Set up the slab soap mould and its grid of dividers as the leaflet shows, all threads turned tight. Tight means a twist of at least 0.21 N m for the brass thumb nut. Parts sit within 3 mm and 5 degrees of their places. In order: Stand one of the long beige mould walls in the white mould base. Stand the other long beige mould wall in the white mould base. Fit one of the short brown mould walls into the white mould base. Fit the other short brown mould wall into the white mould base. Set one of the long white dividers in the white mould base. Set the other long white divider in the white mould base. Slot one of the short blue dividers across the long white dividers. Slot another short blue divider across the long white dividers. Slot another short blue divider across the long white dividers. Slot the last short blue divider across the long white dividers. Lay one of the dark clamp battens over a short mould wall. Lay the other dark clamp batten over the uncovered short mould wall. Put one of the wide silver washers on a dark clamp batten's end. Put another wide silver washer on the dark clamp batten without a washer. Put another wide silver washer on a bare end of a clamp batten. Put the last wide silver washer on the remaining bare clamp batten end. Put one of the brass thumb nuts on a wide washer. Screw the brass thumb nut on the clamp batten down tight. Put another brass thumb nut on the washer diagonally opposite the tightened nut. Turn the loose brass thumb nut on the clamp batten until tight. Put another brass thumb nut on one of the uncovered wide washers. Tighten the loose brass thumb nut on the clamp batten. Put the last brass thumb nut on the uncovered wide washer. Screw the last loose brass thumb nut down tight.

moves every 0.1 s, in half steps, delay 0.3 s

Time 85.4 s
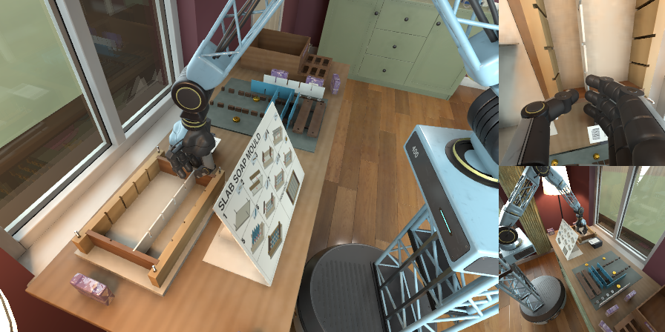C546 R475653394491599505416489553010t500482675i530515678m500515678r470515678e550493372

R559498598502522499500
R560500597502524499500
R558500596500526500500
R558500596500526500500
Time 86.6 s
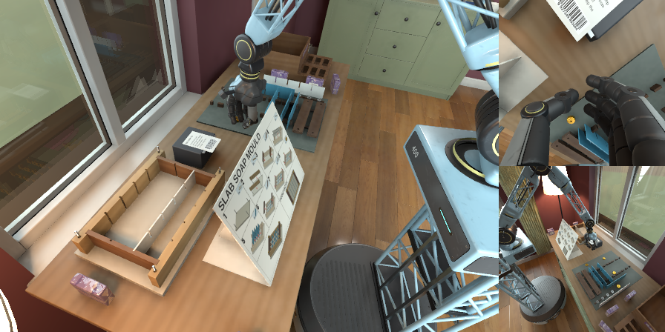C546 R512653455495600508455491589010t500482675i530516678m500515678r470515678e564489402

R559500595502526499500
R558500596500526500500
R559500598500526500500
R559498598500526500500
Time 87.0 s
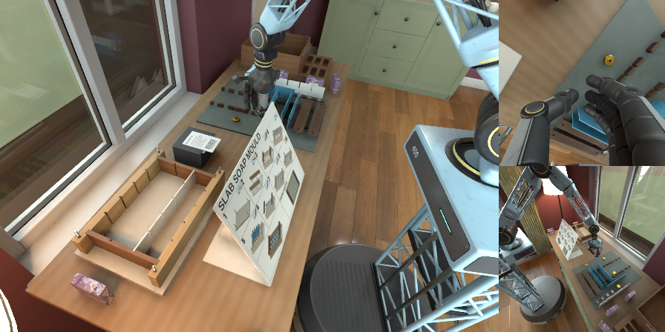C546 R525653478497600509475491596010t500482675i530516678m500515678r470515678e569492414

R557498595502524499500
R559498595502524499500
R560500597500524500500e526524553
R559500598500524500500
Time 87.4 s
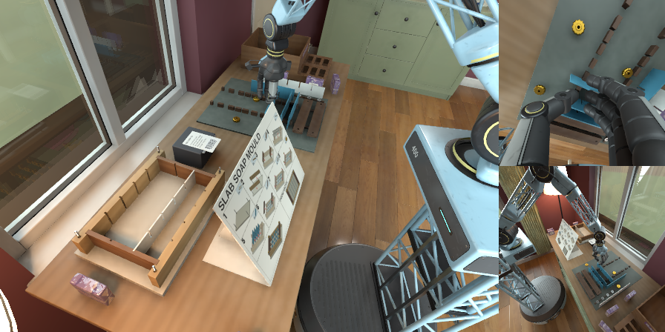C546 R537653498499600509493491599010t500482675i530516678m500515678r470515678e572496424

R559500598500522500500
R557498595503520501500
R559498595503520501500
R560498597500520500500
